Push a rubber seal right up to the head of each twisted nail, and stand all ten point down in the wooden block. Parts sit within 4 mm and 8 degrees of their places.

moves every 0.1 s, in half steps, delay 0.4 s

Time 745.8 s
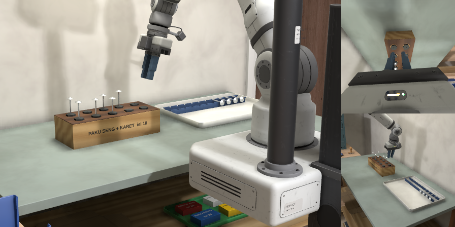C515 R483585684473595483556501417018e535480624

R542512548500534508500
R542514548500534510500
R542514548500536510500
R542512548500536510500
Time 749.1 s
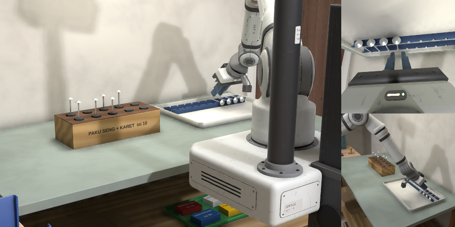C515 R541614747460571558417500444018e563504651

R500504500
hold
R500498500500500500482
hold
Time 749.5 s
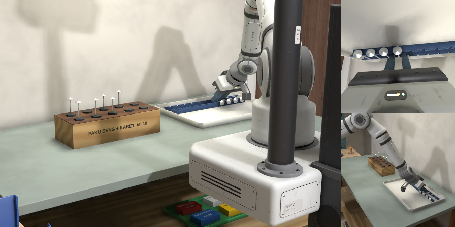C515 R541619747461570559417500445018e563507653

hold
hold
hold
hold
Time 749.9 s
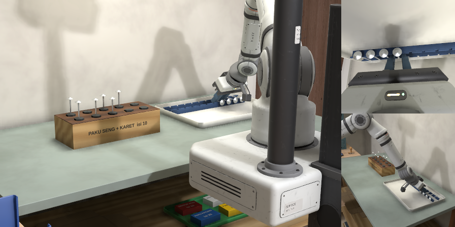C515 R541619748461570559417500445017e563507653

hold
hold
R500486500
R500470500499496498500
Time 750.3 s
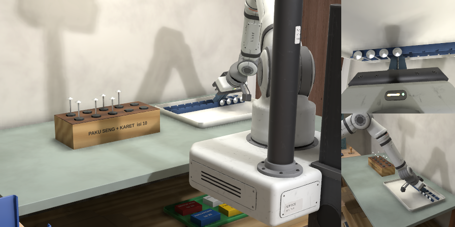C515 R541619748461570559417500445002e563507653

R499456498494484492500
R498452493488474489500
R500450494487468486500
R500450494487468486500
R500450494487468486500
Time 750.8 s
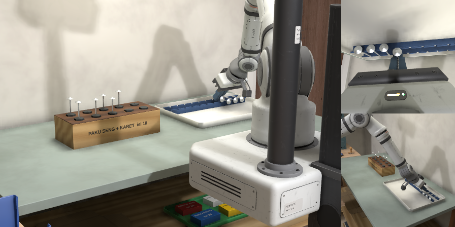C515 R540614747459572556420501440002e564503651

R500450492485466486500
R500450492487466484500
R500450492490468483500
R497450487492468483500
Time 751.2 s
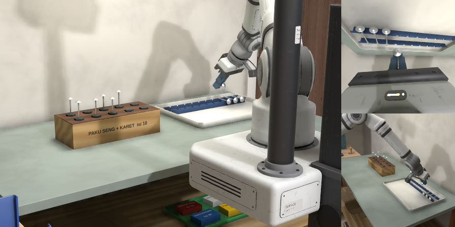C515 R540603746456581539436502423002e564500648

R492452483492468482500
R486456480492468482500
R480460474494468482500
R473468468494466482500
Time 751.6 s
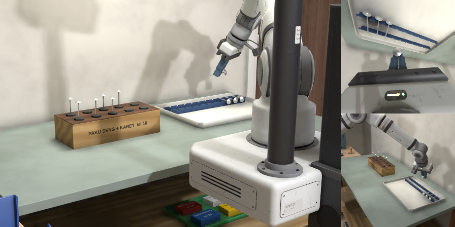C515 R540592744459589521457501410002e563499648

R470476464494466482500
R466486463496468483500
R467492461499468481500
R467496461501468482500
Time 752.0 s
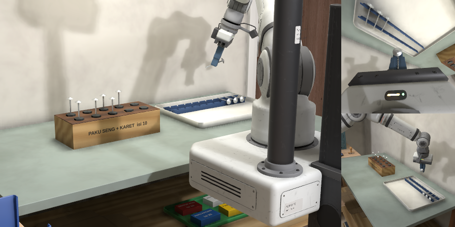C515 R536583739468595508480502402002e559497646

R467500461502468482500
R466500463502468482500
R466500463503468480500
R466500465503468480500
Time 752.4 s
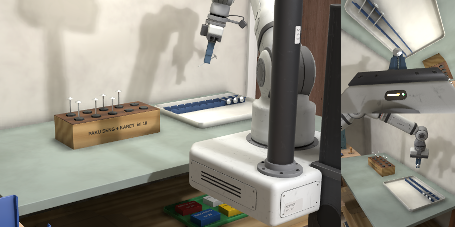C515 R528581730481598500505501400002e552494643

R466500465502468482500
R466500465504468483500
R466498465508468484500
R466498465510468484500
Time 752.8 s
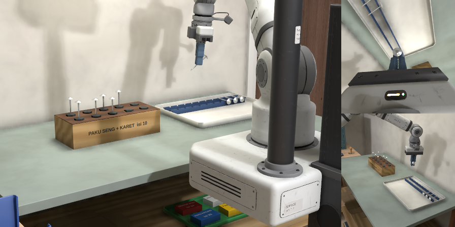C515 R521581722495600500529501404002e545490638

R465498466510468484500
R465500466510468484500
R465498466510468486500
R465498466512468486500
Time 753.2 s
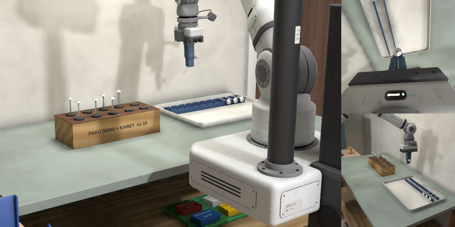C515 R513581715508600506551501414002e539485631

R465498468514468487500
R463500468514468487500
R461498467515468489500
R461498467517466492500
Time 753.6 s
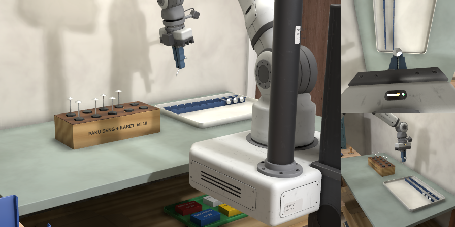C515 R506581708516597517570501429002e534481624

R460496469517466492500
R460498469515468491500
R460498469517468492500
R460498469518468494500
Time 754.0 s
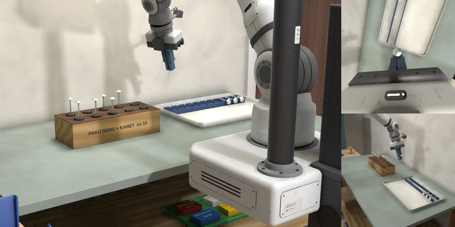C515 R497581701518593533586501449002e530477616

R459496467517468496500
R459498467517468496500
R456498468519468499500
R456496468518468501500
